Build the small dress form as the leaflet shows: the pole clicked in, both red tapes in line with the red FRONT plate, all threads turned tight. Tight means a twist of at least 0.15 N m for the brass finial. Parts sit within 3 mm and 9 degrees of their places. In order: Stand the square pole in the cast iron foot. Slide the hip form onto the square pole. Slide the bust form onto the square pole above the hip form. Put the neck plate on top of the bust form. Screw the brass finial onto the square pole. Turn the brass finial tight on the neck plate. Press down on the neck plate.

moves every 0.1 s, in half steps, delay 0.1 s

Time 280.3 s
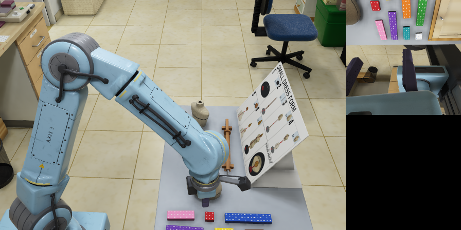C542 R514684366504600503510503401072e448587385

hold
R505506514499488501500
R514514539500466503500
R520520557500452506500
R523522563497446506500
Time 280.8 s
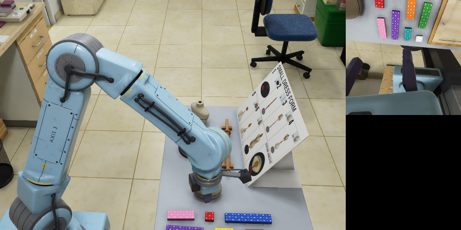C542 R517686373501600503531503405072e451589387

R526526566497442506500
R528524563498442504500
R530522562497442506500
R529522561496442504500
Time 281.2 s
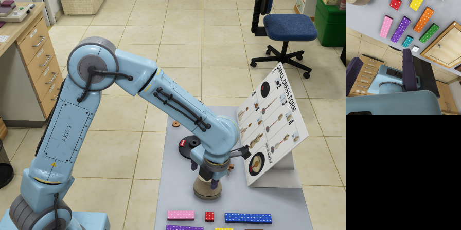C542 R523692387496600500568503427072e458594394

R530524559496440504500
R530522556496442501500
R530522559496442501500
R530520559494442503500
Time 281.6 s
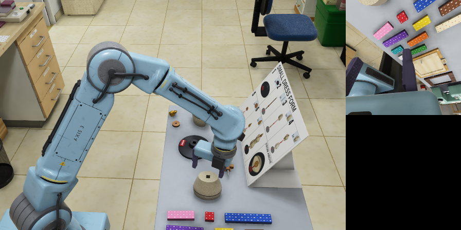C542 R529697400495600494594502465072e464601399

R529520555493442501500
R529520555494442500500e522526518
R527520556496442498500
R527520554496442498500
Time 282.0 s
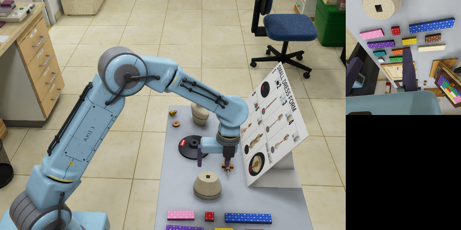C542 R536701413499599487600502508072e469607404

R526520558494442497500
R526520558494442497500
R523518555494444497500
R522518553496444496500
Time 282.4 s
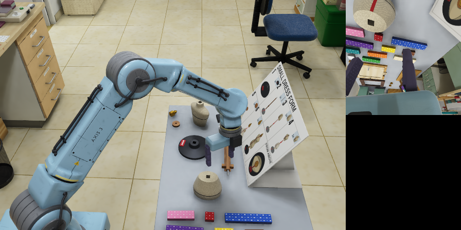C542 R541705425507598484586502551072e472613409

R520518555496442496500
R519518553496442496500
R519518556497442494500
R516518556497444494500
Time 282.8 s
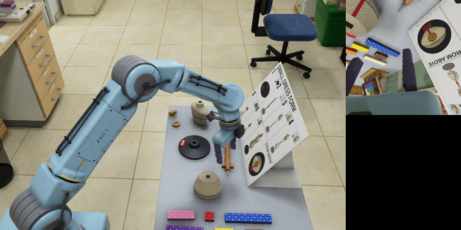C542 R546710439518597487551502586072e474618413

R513516553497444494500
R512516551499442493500
R512518551502442493500
R509516551500444494500
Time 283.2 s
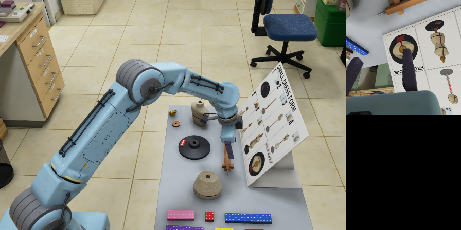C542 R549713449526596495515501599072e477622414

R506516551500442494500e520514490
R505518550502442493500
R505516544503442494500
R501516545503442494500
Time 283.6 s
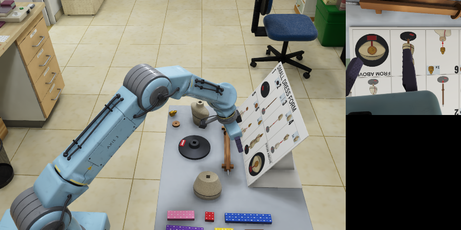C542 R550717462529595510465501594072e481626412

R500516541505446493500
R500514535504450496500
R500510524503466497500
R501506510501486499500
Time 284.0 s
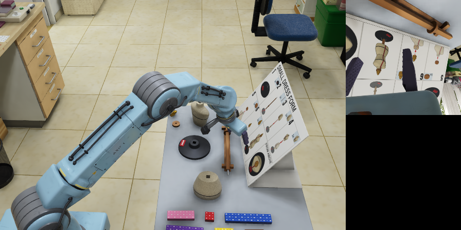C542 R550720468528594520438501579072e486629409

hold
hold
R499500501503498500500
R495504510504480499500
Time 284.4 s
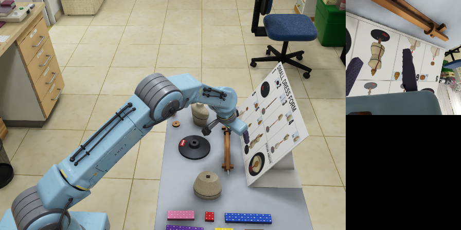C542 R549720469527594523435500576072e487630408

R492508521503460497500
R490514525504448496500
R486516526506444497500
R489520524507444499500
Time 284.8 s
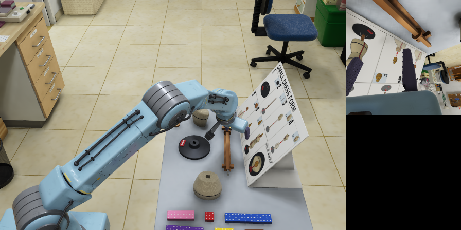C542 R547723473519592533413500550072e493634402

R489524524507444499500
R494524517507452499500
R495520510507462499500
R498512504503480500500
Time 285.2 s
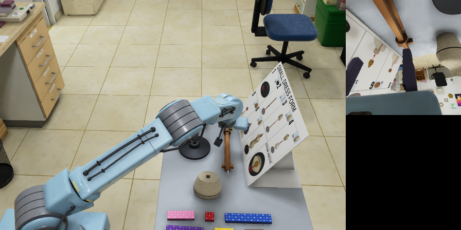C542 R546728477506591542401500515072e501644397

hold
hold
hold
R502526509500500500460
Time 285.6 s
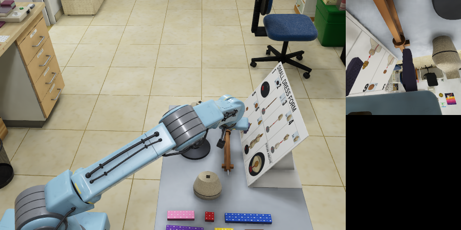C542 R546728477505591542401500512072e501645396

R506550519500500500460
R509558522500500500461
R508550517
R508540514
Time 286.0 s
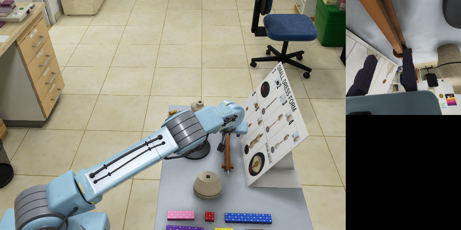C542 R547739481505591542401500512032e502656401

R507528513
R505516506
hold
hold
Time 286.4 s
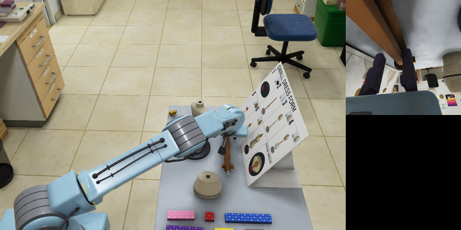C542 R548743483505591542401500512030e502660403

hold
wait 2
R500500500500502500470
hold
R499500501500500500500
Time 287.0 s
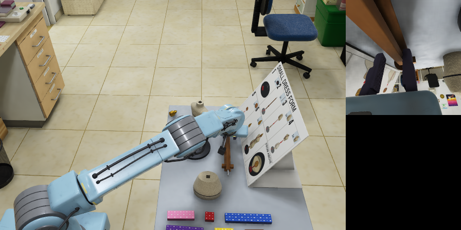C542 R548743483506591542401500513015e502660403

hold
hold
hold
hold
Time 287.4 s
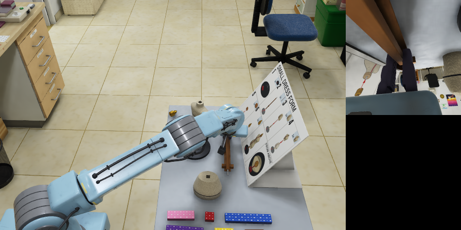C542 R548743483505591542401500513010e502660403

hold
R496482496497496500500
R491450490489490500500
R480426475476480500500
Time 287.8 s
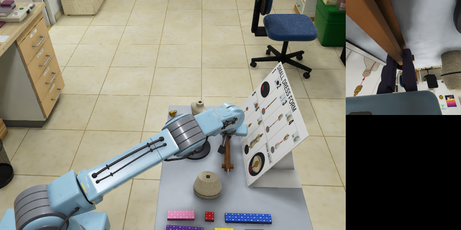C542 R547739482504592539400501509010e501656403

R462418459463468501500e474430505
R454426447458462498500
R453434446455460495500
R457444453452460492500
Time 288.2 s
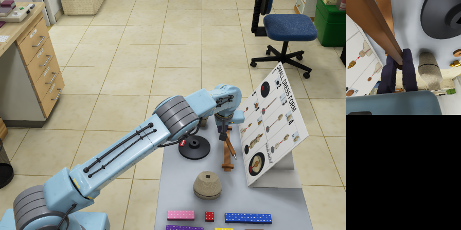C542 R538723472500599511401501483010e495640405

R468454462452460490500
R476462473454458485500
R486468485457458483500
R493474498458460478500
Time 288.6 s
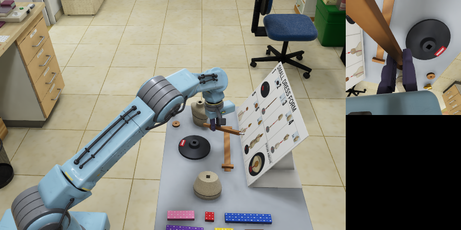C542 R533713466515596476413501450010e484633414

R500482508460460474500
R503486519462458470500
R506490527466460469500
R506492533466460466500
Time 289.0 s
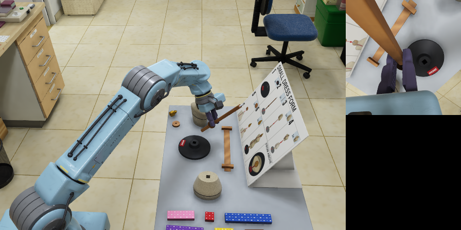C542 R534710470544581460432501426010e474634426

R501494537469460463500
R494496538473458462500
R486496535476458459500e448498535
R479496530480462461500
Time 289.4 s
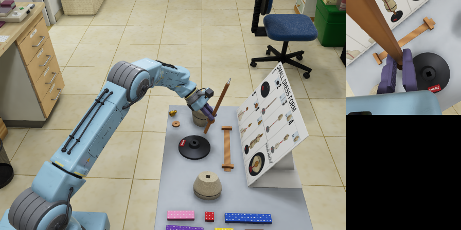C542 R532709477572559464455501411010e462635436

R475494523486468467500
R480496513491480478500
R490498504498492491500
hold
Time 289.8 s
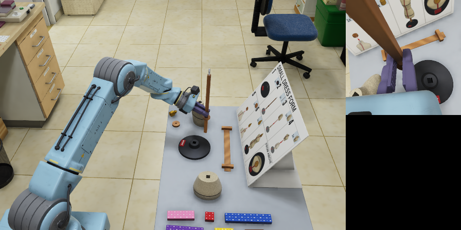C542 R528708481586543473470501405010e455634440

R500500500500500500500
hold
hold
R482500484
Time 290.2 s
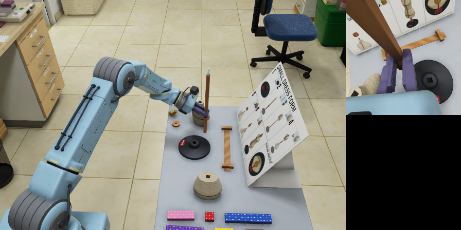C542 R528708480586543473470501405010e455634440

R462502467500502500500
R449504460499504499500
R449508460
R466510472
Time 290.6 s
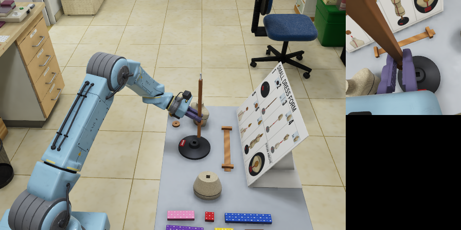C542 R519710473586542472469500405010e450628438

R484514485
R494524497
R497528500
R500520500
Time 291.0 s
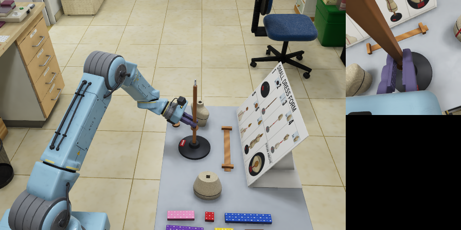C542 R516714471586542471468500405010e450629439

hold
hold
hold
R500512500500496500500
R500524500500494500500
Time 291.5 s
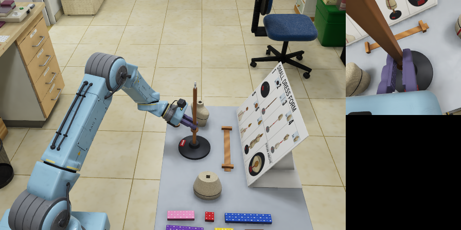C542 R516715471586542472469500405010e450630440

R501522501500496500500e510512502
R500514500
R500514500
R500518500499498501500
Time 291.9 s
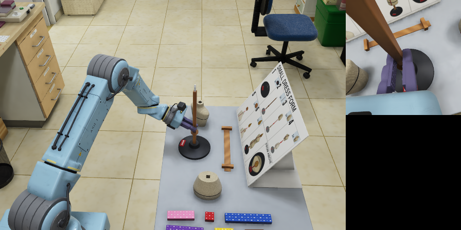C542 R516718471587542474471501404010e451632440

R500518500
hold
hold
R500508500
R500498500
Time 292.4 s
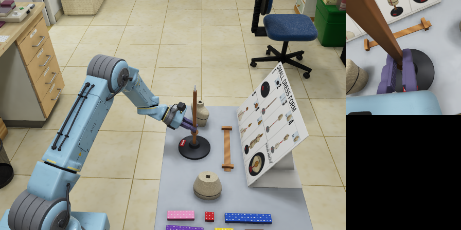C542 R517718471587542474472500404010e451632441

R499496499500500503500
hold
hold
R500496500501502501540
R500496500501502501540
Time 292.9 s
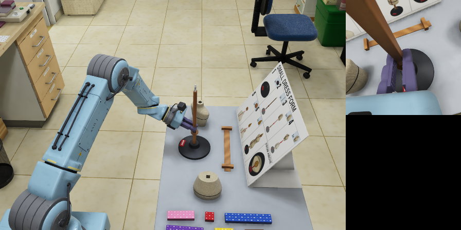C542 R517718471587542474472500404011e451632440

R500498500500500500540
R500500500500500500540
R500500500500500500536
R500500500
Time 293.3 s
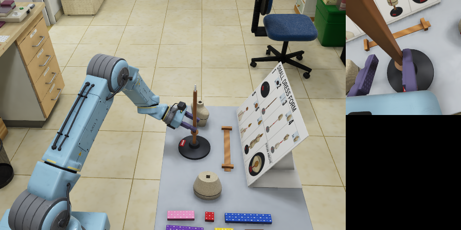C542 R517718471587542474471500404057e451631440

hold
hold
R487498501
R466494501
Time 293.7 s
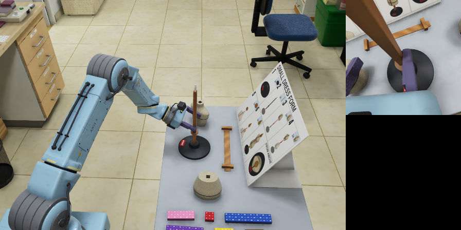C542 R516718471587542474471500404072e450631440

R448490499501498504500
R441486489504496513500
R458484466505494517500
R486488431506494519500e524438443
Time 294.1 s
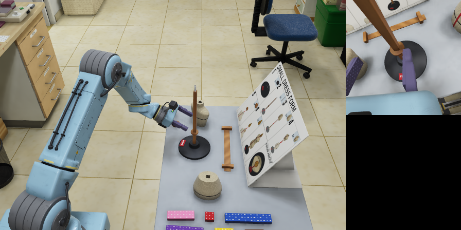C542 R504715468584549478474500403072e446622436

R511494408503494519500e537442434
R521496402503496519500e535448432
R520496403504496516500e531454436
R522496403504496513500e530458438
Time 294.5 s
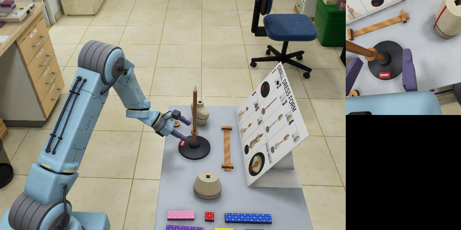C542 R508714447578560483478500402072e454610422

R524498405504496513500
R525500406504496516500
R527500405502496517500
R527502405502496517500
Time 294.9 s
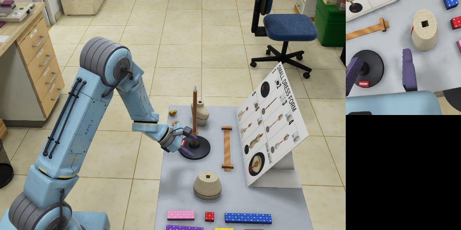C542 R512714429572568486481500402072e460603408

R526508419503496519500
R524512437505494520500
R517510460504496516500
R508504485501498507500
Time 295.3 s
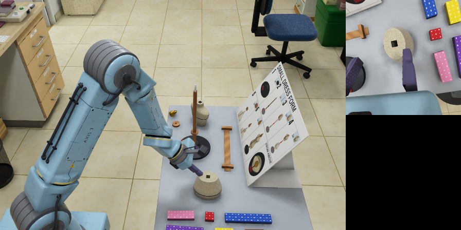C542 R518716412562578491485501401072e465600396

R501500499
hold
hold
R516524499
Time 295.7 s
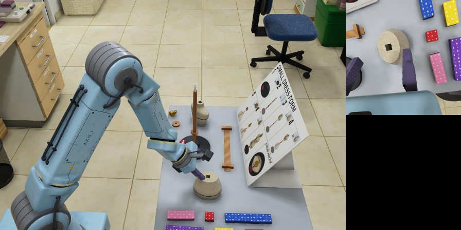C542 R519716412561579492486501401072e465599396

R530546497
R528552498
R515542502500502500500
R507534505
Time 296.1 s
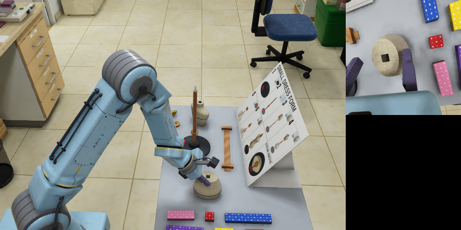C542 R524726411561579491485500401072e474608399

R503530506
R500516503
hold
hold
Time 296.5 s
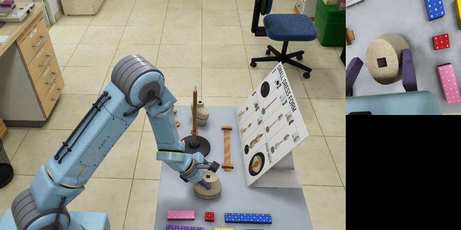C542 R524729412561579491485500401072e476611400

R500500500500500500460
R500500500500500500460
R500500500500500500460
R500500500500500500460
R500500500500500500490
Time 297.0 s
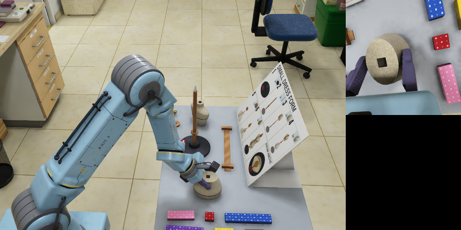C542 R524729412561579491485500401057e476611400

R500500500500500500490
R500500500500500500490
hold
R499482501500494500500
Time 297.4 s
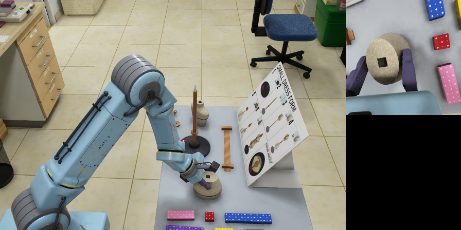C542 R524729412561579491485500401056e476611400

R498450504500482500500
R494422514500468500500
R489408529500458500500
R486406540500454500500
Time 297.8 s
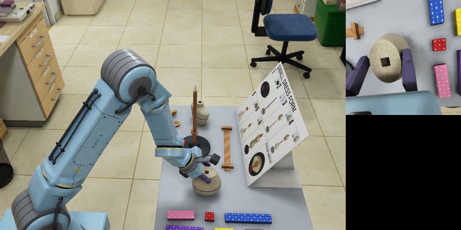C542 R523717414562579501502500400057e467599393

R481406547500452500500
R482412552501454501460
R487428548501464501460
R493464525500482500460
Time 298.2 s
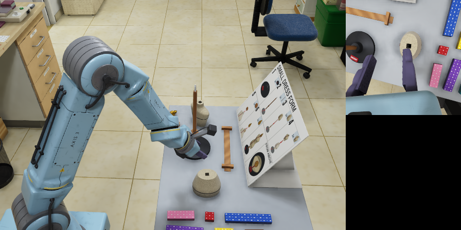C542 R519697425557579523537500407043e453588384

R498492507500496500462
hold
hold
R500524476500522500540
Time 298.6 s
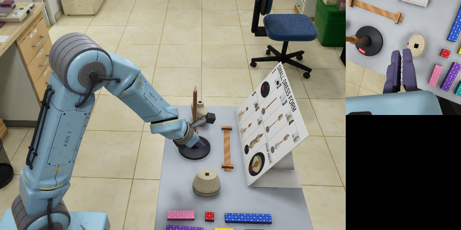C542 R518694427556579525541500409000e452588384

R498550450500544500540
R497562440500554500540
R495564439499558499540
R496554455499552499540
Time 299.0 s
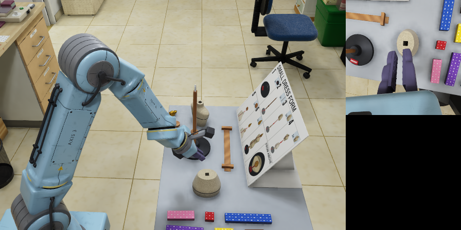C542 R518707415562579503504500400030e457593392

R497540473500540500540
R499522487500522500527
hold
hold
